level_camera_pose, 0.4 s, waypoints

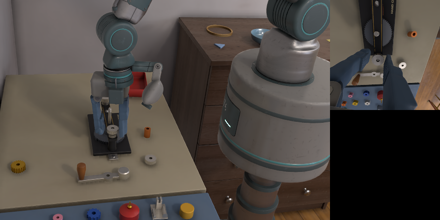R -54 582 836, 7 100 0, 100 -7 -4, 37. Base. Camera 652, 5 52 85, 100 -10 0
R486646459507600500600493496037 B500500500

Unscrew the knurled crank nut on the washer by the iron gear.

R485646456504600495558493419037
